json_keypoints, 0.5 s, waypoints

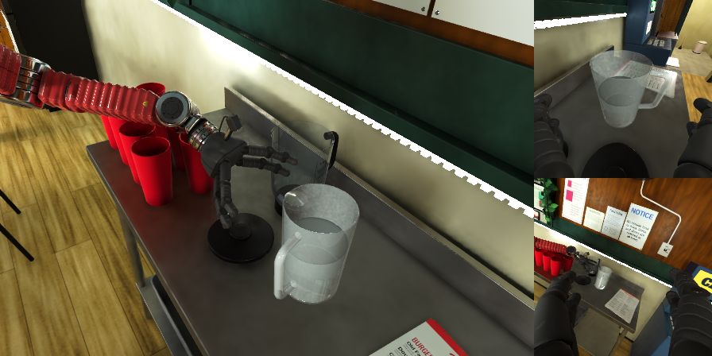R 454 -108 518, 13 99 -7, 92 -10 37, 126, tips 18 -74 147, 18 74 147, -18 74 147, -18 -74 147. L 358 567 179, 91 -6 -41, -6 -100 2, 126, tips 18 96 130, 18 -97 132, -18 -96 132, -18 97 132. Camera 630 83 638, -39 69 -60, 86 51 3
{"right": {"points": [438.1, -226.9, 526.1, 386.6, -101.1, 490.5, 521.4, -115.3, 545.0], "thumb": [18.4, -73.8, 146.7], "index": [18.4, 73.6, 146.7], "middle": [-18.4, 73.6, 146.7], "ring": [-18.4, -73.6, 146.7]}, "left": {"points": [249.2, 575.1, 228.5, 353.8, 494.5, 180.7, 362.5, 640.3, 177.3], "thumb": [18.5, 96.4, 130.3], "index": [18.4, -97.5, 131.7], "middle": [-18.4, -96.2, 132.4], "ring": [-18.4, 97.5, 131.7]}}

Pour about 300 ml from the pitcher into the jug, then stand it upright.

{"right": {"points": [438.7, -226.7, 526.0, 387.1, -101.0, 490.3, 522.0, -115.1, 544.8]}, "left": {"points": [284.5, 586.4, 213.3, 387.9, 500.7, 172.1, 405.1, 645.8, 172.7], "thumb": [18.5, 96.7, 130.1], "index": [18.4, -97.1, 131.6], "middle": [-18.4, -97.8, 131.2], "ring": [-18.4, 96.9, 131.7]}}
